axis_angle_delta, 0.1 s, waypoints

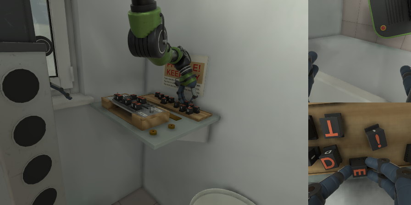R 552 -285 39, 13 -1 -99, 38 92 4, 19, tips 0 -19 145, 12 17 147, -12 17 147. L 154 193 52, 32 -11 -94, -88 32 -34, 126, tips 0 75 145, 12 -74 147, -12 -74 147. Base. Camera -312 -472 309, 87 37 -31, 41 -91 4

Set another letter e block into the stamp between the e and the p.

right position: 0.0 0.0 5.0; rotation: 0.05 -0.05 1.00 0.4; gripper: 0.5; thumb: 0.0 0.6 -0.2; index: 0.0 -0.5 -0.1; middle: 0.0 -0.5 -0.1
left position: -0.1 0.0 0.0
base: 0.0 0.0 0.0
